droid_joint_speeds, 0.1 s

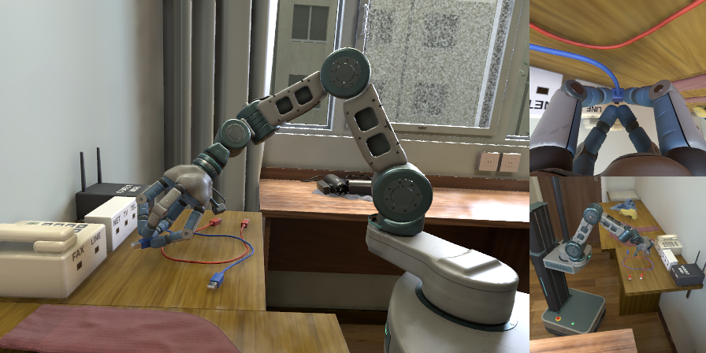R joints 35 -45 23 108 -42 15 -80, 612 194 67, 26 69 -67, -48 70 53, 12, tips 0 -21 156, 21 0 156, 0 10 151, -11 0 151. Torso joints 538. Base. Camera 167 639 321, 41 -89 -21, -90 -43 6

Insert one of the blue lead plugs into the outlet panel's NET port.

[-0.06, -0.16, -0.46, 0.58, 0.78, -0.52, 0.58, 1.00, 0.000, 0.003, -0.010, -0.011, 0.000, -0.010, 0.000, -0.007, -0.012, 0.017, 0.000, -0.010, 0.000, 0.000, 0.000, 0.00]
